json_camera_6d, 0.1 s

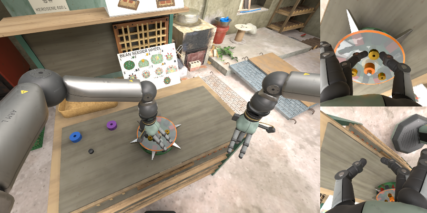R 358 138 668, 0 67 74, -43 67 -61, 34, tips 0 -27 145, 23 102 129, 0 25 147, -23 101 131. L -50 158 727, -1 66 75, -88 -36 31, 26, tips 0 23 145, 23 -99 133, 0 -21 146, -23 -102 129. Base. Head 0 48. Camera 731, 0 -67 -75
{"right": {"position": [0.358, 0.138, 0.668], "rotation": [0.904, 0.319, -0.285, -0.428, 0.669, -0.608], "gripper": 0.034, "thumb": [0.000, -0.027, 0.145], "index": [0.023, 0.102, 0.129], "middle": [0.000, 0.025, 0.147], "ring": [-0.023, 0.101, 0.131]}, "left": {"position": [-0.050, 0.158, 0.727], "rotation": [-0.473, 0.656, -0.588, -0.881, -0.358, 0.310], "gripper": 0.026, "thumb": [0.000, 0.023, 0.145], "index": [0.023, -0.099, 0.133], "middle": [0.000, -0.021, 0.146], "ring": [-0.023, -0.102, 0.129]}, "base": [0.000, 0.000, 0.000], "head": [0.001, 0.837]}

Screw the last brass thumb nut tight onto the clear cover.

{"right": {"position": [0.358, 0.138, 0.668], "rotation": [0.904, 0.318, -0.286, -0.428, 0.669, -0.608], "gripper": 0.034, "thumb": [0.000, -0.027, 0.145], "index": [0.023, 0.103, 0.129], "middle": [0.000, 0.025, 0.146], "ring": [-0.023, 0.103, 0.129]}, "left": {"position": [-0.050, 0.158, 0.727], "rotation": [-0.212, 0.732, -0.647, -0.977, -0.166, 0.133], "gripper": 0.021, "thumb": [0.000, 0.022, 0.145], "index": [0.023, -0.102, 0.129], "middle": [0.000, -0.017, 0.146], "ring": [-0.023, -0.103, 0.129]}, "base": [0.000, 0.000, 0.000], "head": [0.001, 0.838]}
